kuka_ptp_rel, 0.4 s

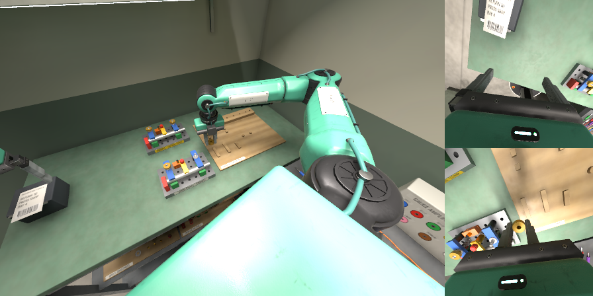R joints 89 63 -94 118 -93 86 -102, 501 -307 966, 0 0 -100, -38 -92 0, 27. L joints 98 48 -87 105 -83 98 -123, 566 238 1093, 0 0 -100, 0 -100 0, 110. Torso joints 652. Base. Head -40 48. Camera 116 -51 1441, 51 -43 -75, -64 -77 0

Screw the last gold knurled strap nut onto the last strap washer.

R: PTP_REL {A1 1.75, A2 -4.49, A3 0.74, A4 1.74, A5 1.59, A6 1.60, A7 -26.76}
R: GRIP(0.0)
L: PTP_REL {A1 0.11, A2 -0.01, A3 0.07, A4 -0.01, A5 0.10, A6 0.12, A7 0.02}
SET_torso({t1 -1.3})
